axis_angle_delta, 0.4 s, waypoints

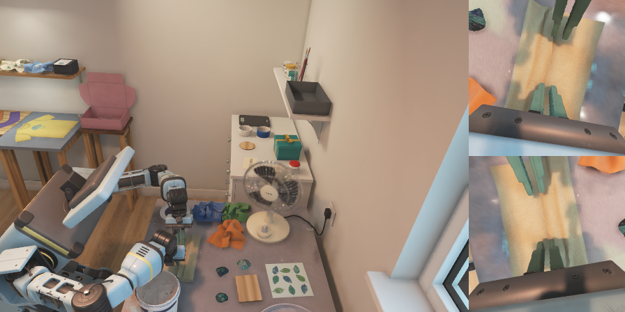R 578 -50 34, 10 35 -93, 99 0 11, 11. L 580 65 34, 9 -35 -93, -99 1 -10, 11. Base. Camera 786 -988 1129, 0 86 -52, 100 3 6

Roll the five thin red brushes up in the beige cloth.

right position: 0.0 0.0 -0.2; rotation: -0.11 0.99 0.04 3.5
left position: 0.0 0.0 -0.2; rotation: 0.02 1.00 0.00 3.5
base: 0.0 0.0 0.0
